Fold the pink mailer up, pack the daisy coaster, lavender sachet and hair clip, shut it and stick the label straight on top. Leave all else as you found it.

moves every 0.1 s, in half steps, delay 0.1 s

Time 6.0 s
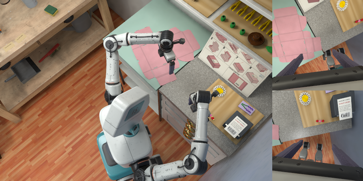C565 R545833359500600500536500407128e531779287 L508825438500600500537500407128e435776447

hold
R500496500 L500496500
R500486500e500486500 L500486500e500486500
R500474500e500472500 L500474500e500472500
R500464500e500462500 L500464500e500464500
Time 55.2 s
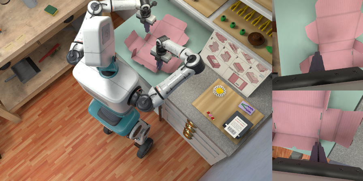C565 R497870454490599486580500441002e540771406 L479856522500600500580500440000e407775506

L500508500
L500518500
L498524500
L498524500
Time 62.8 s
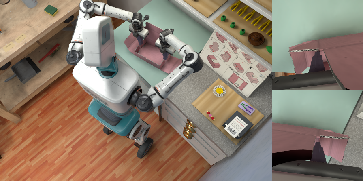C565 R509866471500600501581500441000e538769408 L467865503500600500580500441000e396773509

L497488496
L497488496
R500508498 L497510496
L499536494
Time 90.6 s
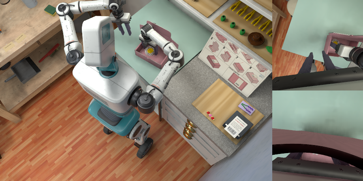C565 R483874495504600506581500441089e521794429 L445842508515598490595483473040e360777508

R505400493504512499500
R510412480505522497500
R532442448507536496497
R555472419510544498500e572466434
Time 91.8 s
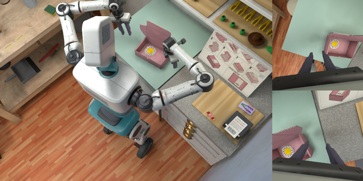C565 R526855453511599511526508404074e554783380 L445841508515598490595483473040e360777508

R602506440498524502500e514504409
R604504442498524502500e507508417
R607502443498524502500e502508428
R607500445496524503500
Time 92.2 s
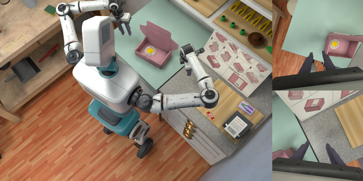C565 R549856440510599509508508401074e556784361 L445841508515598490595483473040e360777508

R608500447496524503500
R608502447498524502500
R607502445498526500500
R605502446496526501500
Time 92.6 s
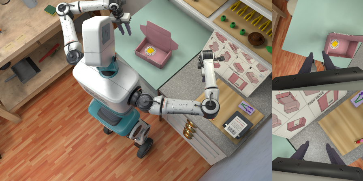C565 R573856428509599505488506401074e555787350 L445841508515598490595483473040e360777508

R605502446496526501500
R605502444498528500500
R602502440498528500500e500496498
R601502434496530501500
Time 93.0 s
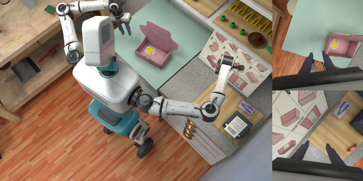C565 R596857415507600501468504405074e554787348 L445841508515598490595483473040e360777508

R598504431496532501500
R591508424496532501500
R586508419496534499500
R578508415496536499500
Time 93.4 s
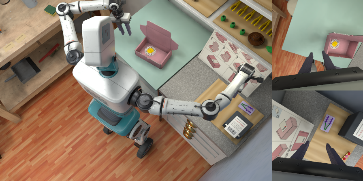C565 R616858397505600497445500417074e555788352 L445841508515598490595483473040e360777508

R568508421498532498500
R554508434499526496500
R531504463499516496500
R510502490
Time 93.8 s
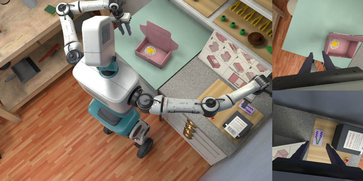C565 R628860383504600496430500429074e556789356 L445841508515598490595483473040e360777508

hold
hold
R507528494498500500497
R512556489500500500496
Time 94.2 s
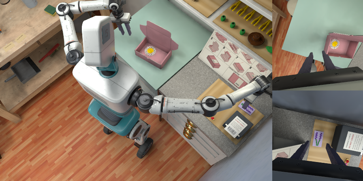C565 R628862382505600495429500429074e556791357 L445841508515598490595483473040e360777508

R509564494
R505558497
R502544500500500500497
R500532500
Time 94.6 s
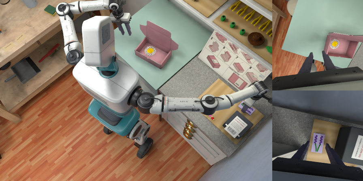C565 R629875381504600495429500429067e556797361 L445841508515598490595483473040e360777508

R500516502500500498497
R500504500
R500502500500500500497
hold
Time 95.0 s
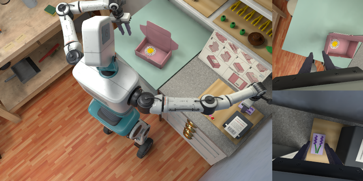C565 R629877381505600495429500429061e556797361 L445841508515598490595483473040e360777508

R502502500500500500497
hold
R500502500500500500497
hold
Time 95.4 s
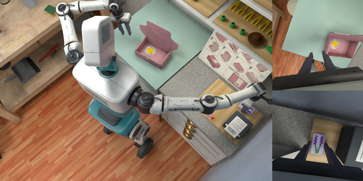C565 R629877381505600495429500429055e556798361 L445842508515598490595483473040e360777508

R500502500500500500497
hold
R500502500500500500497
hold
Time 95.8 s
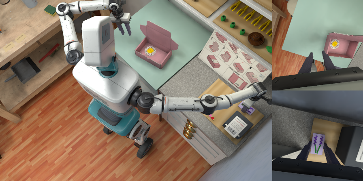C565 R629877381505600495429500429051e556797361 L445841508515598490595483473040e360777508

hold
R500502500500500500497
hold
R502496500
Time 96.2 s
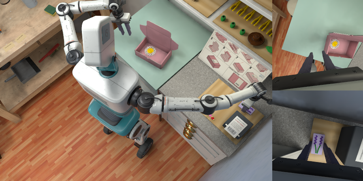C565 R629877381505600495429500429048e556797361 L445841508515598490595483473040e360777508

R502472500500502500497
R500450500
R498462500500500500500
hold
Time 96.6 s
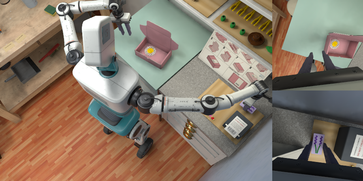C565 R629870381505600495429500430046e556794359 L445841508515598490595483473040e360777508

R500500500500500500497
R500500500500500500496
R500500500500500500508
R500500502500500500508
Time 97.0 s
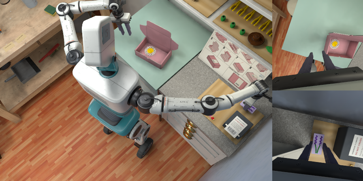C565 R629870381505600495429500430044e556794359 L445841508515598490595483473040e360777508

hold
R496496503500496500500
R477482517500478500500
R456464534502458500500
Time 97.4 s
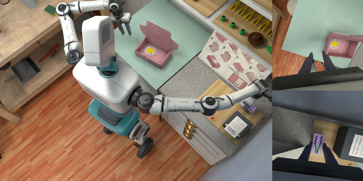C565 R627868383505600495435500424044e556793355 L445842508514598490595483473040e360777508

R434464546502454500500
R416476556502460502500
R403486563502464502500
R397488566504466501500
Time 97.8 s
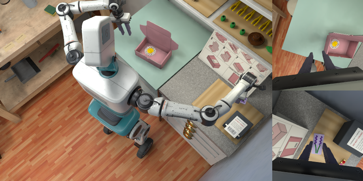C565 R610862395508600499462502408044e553790342 L445842508515598490595483473040e360777508

R395490564504468501500
R394490562502472502500
R394490562500474500500
R392490563502474500500
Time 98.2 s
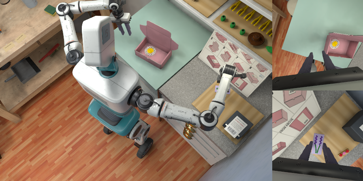C565 R587859409509600502484504401044e552790338 L445841508514598490595483473040e360777508

R392490563502474502500
R395490564502474502500e508492531
R395490566500474500500e512486547
R397488564500474500500
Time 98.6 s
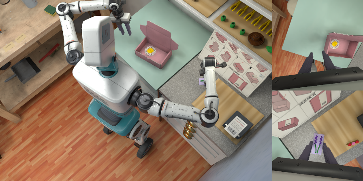C565 R563857424510599506504505400044e554788345 L445842508514598490595483473040e360777508

R397488566502474500500
R398488568502476500500
R400490569500476498500
R402490571500474498500e499486596
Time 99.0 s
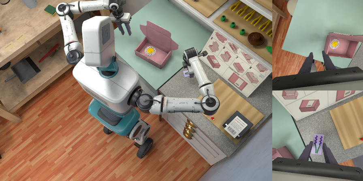C565 R541854439510599507523505403044e556787362 L445841508514598490595483473040e360777508

R403490573500472500500e492482600
R405492577500472500500e483486606
R408496580500470500500e475494607
R411498584500468500500e465498607
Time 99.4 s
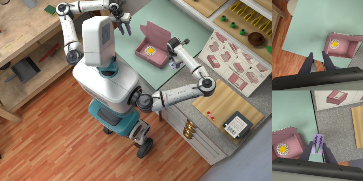C565 R520853456509599508544503410044e552784386 L445841508514598490595483473040e360777508

R416504587500464500500e454496605
R420514590498460500500e447502601
R435530583496456501500e447518588
R455552568493452504500
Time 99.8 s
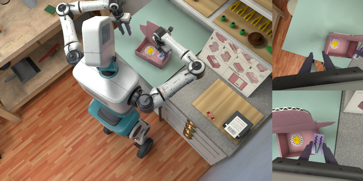C565 R502856476507600507569501428044e541785409 L445841508515598490595483473040e360777508

R477572546495462503500
R494586520
R505580503502496500500
R506562501502500500516
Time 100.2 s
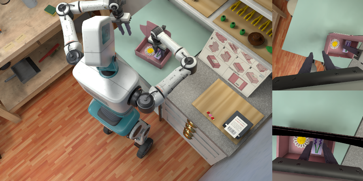C565 R499873482504600505581500441044e536794415 L445841508514598490595483473040e360777508

R504538501
R502514500500500500500
hold
hold
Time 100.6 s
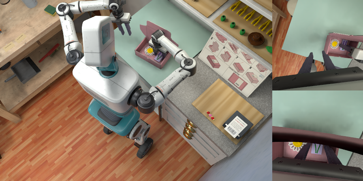C565 R500878482504600505580500441060e536797416 L445841508515598490595483473040e360777508

R500500500
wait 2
R500494500
R500458500
R502418498500500500507
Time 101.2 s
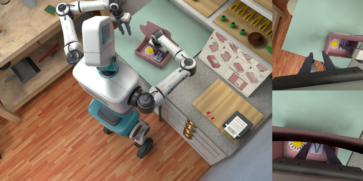C565 R500874482504600505580500441060e536795415 L445842508515598490595483473040e360777508

R508400488502504500500
R516406470502508500516
R537438439502510500500
R553476412502512500507
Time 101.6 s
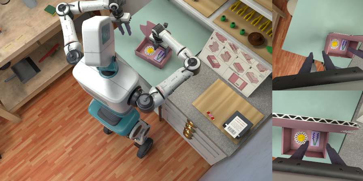C565 R504855474505600507577501437076e543785407 L445842508515598490595483473040e360777508

R563498399500510500500
R565504397498508500506
R565508397498508500500e538500388
R565510399498508500500
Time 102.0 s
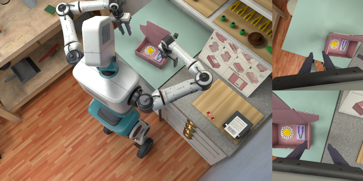C565 R518855452506599508573502431089e554785382 L445842508515598490595483473040e360777508

R565510399498508500500
R567510399498508500500
R567508399496508501500
R569506400496508501503
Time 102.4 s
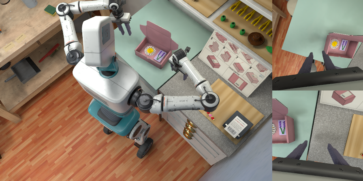C565 R532857429505600508568502427089e555788354 L445841508515598490595483473040e360777508

R570506402498508500500
R570506402498508498500
R570506402498508498500
R568504402498510500500
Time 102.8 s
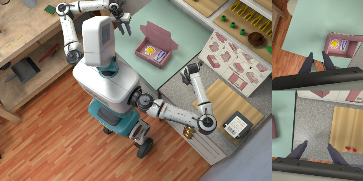C565 R548858407506600507564502423092e547791328 L445841508515598490595483473040e360777508

R570504402496510501500
R570504402496510501500
R568504402498512498500e449512439 Le500498500
R566506405498512498500e453514448
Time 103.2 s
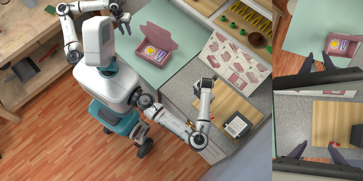C565 R563859385505600505557501418092e535793310 L445842508515598490595483473040e360777508

R560506412498512500500e459510459
R548506425498510500500
R528504458498506498500
R509502486
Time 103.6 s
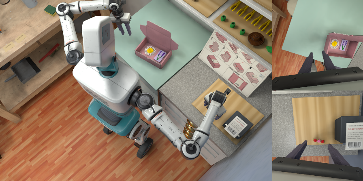C565 R573860369505600504551501414092e528794304 L445841508515598490595483473040e360777508

hold
hold
R501528504500500500497
R503558504500498500496
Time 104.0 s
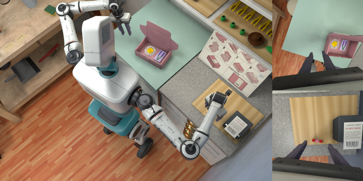C565 R573862369506600504551500414092e528794304 L445841508515598490595483473040e360777508

R502564502
R500556502
R500544500
R500530500500500498497
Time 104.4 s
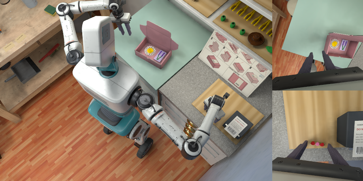C565 R574875370505600504552500415088e530793305 L445841508515598490595483473040e360777508

R500516500
R500504502502500500497
hold
R500502500500500500497
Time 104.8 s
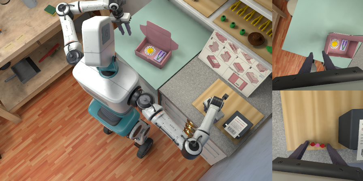C565 R574877370506600504552500415082e530793306 L445841508515598490595483473040e360777508

hold
R500502500500500500497
hold
R500502500500500500497
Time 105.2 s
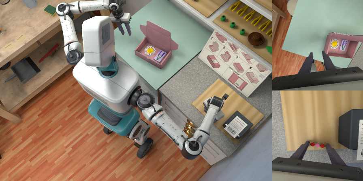C565 R574877370506600504552500415076e530793306 L445841508515598490595483473040e360777508

hold
R500502498500500500497
hold
R500502498500500500497
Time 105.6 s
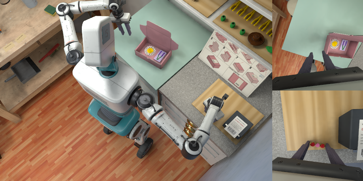C565 R574877370506600504552500415070e530793306 L445842508515598490595483473040e360777508

hold
R500496500
R500472500e495506497
R500450500e493510495
R500462500
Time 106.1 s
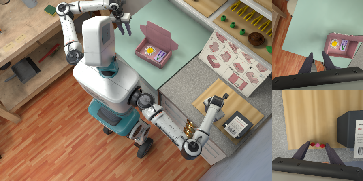C565 R574871370506600504552500415070e529794305 L445841508515598490595483473040e360777508

hold
hold
hold
R478476531500494500500
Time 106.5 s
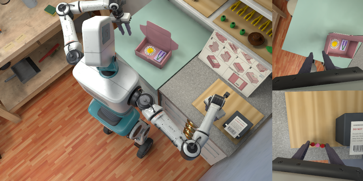C565 R574870370506600504552500415070e529794305 L445842508515598490595483473040e360777508

R454454565500488500500
R438462584500488500500
R429480592502490502500
R427488594502490502500
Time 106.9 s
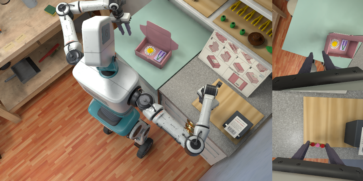C565 R561862387506600505559500419070e536793312 L445842508514598490595483473040e360777508

R428490596502492502500
R426492597502492500500
R425492595502492500500
R425492595502494502500e548486603 Le500502500
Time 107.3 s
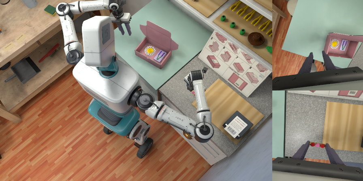C565 R545860409506600506564500423070e548791330 L445841508514598490595483473040e360777508

R425490595502494502500e540480614
R428488596502492502500
R425490595502492502500
R427490594502494502500
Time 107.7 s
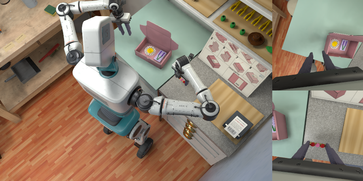C565 R528858430506600507568501427070e556787357 L445841508514598490595483473040e360777508

R427488594502494502500
R428486596502494502500
R428488596502494500500e473482620
R428488596502492500500
